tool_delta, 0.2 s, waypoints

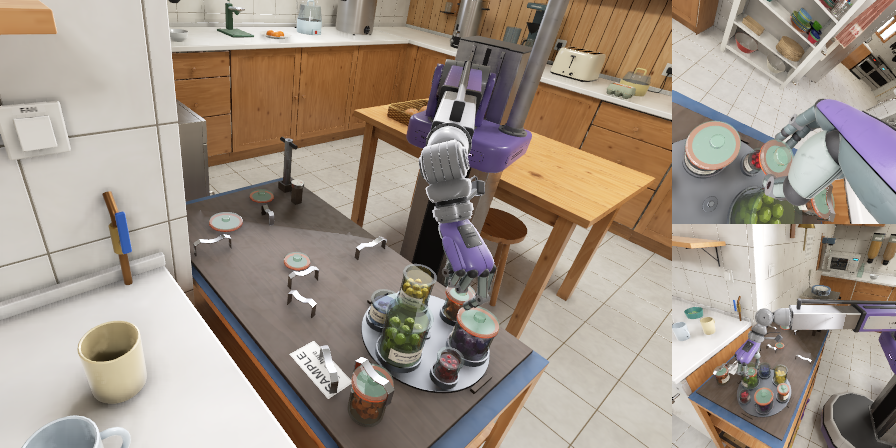R 278 476 559, 0 100 2, 47 2 -88, 43, tips 15 15 122, 24 73 123, 6 73 122, -8 29 64, -17 31 56. Base. Camera 674, 6 54 84, 99 -11 0

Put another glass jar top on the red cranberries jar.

R487534539499499509486t501515497i499491498m500494498r500500499l500500500
